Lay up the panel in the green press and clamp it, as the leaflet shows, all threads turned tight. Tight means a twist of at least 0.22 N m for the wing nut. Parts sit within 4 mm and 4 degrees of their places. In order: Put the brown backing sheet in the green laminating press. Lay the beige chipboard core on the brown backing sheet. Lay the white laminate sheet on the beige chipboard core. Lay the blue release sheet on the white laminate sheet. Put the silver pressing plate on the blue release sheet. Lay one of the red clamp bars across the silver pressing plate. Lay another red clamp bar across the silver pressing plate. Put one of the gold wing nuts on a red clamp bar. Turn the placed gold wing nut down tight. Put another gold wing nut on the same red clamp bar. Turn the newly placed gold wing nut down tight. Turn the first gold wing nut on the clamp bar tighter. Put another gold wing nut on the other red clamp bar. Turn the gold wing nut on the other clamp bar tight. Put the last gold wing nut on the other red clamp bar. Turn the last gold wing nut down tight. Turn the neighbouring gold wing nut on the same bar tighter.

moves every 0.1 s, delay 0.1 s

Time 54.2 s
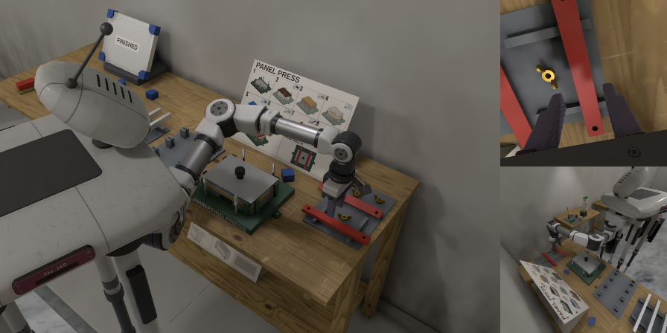C540 R561734483500600500438500421043e480681523

R500500501500500500500
hold
R500500500
R501504499
R502512498
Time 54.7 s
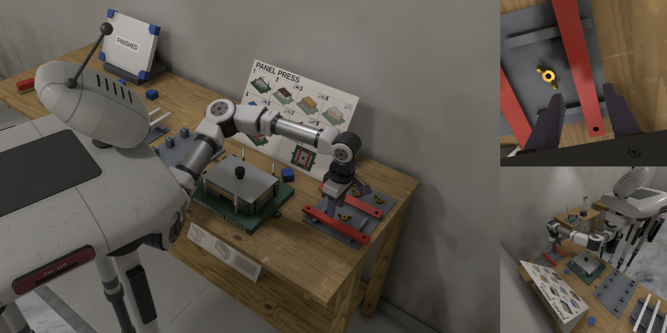C540 R561735483500600500438500421043e480681523

R503520498
R503527498
R502526498
R501520499
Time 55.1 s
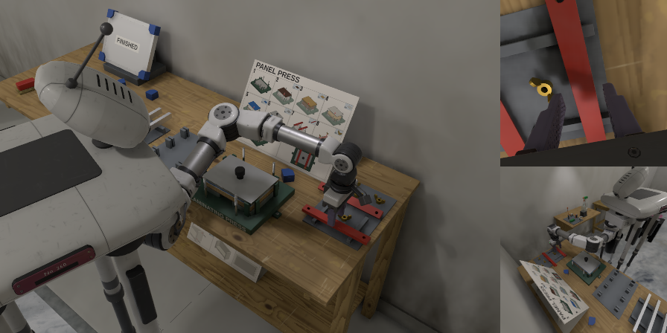C540 R562745482500600500438500421043e482686523

R500511499
hold
hold
R500500500500500500474
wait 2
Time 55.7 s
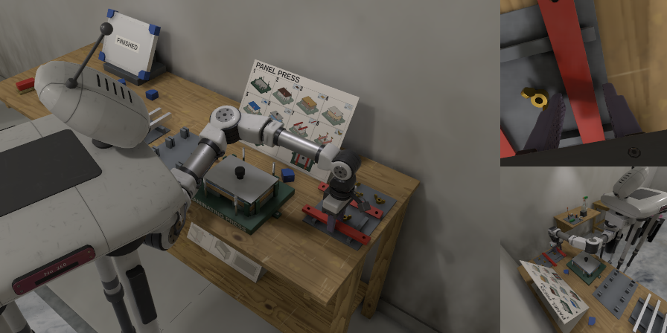C540 R562748482500600500438500421043e482687524

hold
hold
hold
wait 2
R500488501
